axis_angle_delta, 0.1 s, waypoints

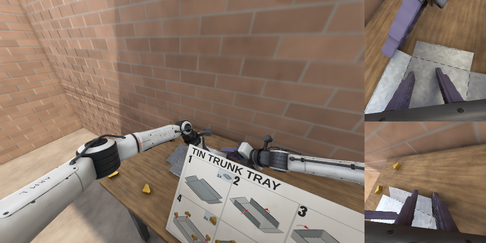R 657 -140 42, 65 47 -59, -7 -74 -67, 34. L 590 -72 18, 4 -59 -81, -100 -6 -1, 49. Base. Camera 155 14 532, 83 13 -54, 16 -99 0

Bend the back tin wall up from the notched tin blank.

right position: 0.6 0.8 -0.6; rotation: 0.90 -0.42 0.14 2.0; gripper: 3.2
left position: -0.6 -0.2 -2.5; rotation: 0.87 0.31 -0.37 1.2; gripper: 5.0
base: 0.1 0.0 0.0
